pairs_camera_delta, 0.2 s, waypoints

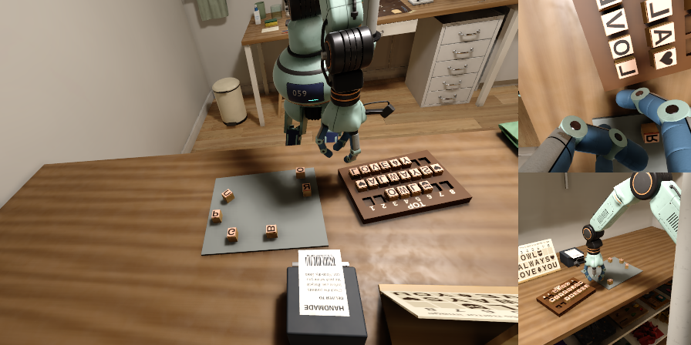R 209 -52 670, 18 70 69, -63 62 -47, 38, tips 0 28 102, 20 11 147, -26 14 147. Camera 1356, -17 -71 -68

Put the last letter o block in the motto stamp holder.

position x=-56 y=+3 z=+9 rotation rx=-3.1 ry=-10.8 rz=-10.6 thumb thumb_x=+0 thumb_y=+0 thumb_z=-1 index index_x=+0 index_y=+0 index_z=+0 middle middle_x=+0 middle_y=+0 middle_z=+0
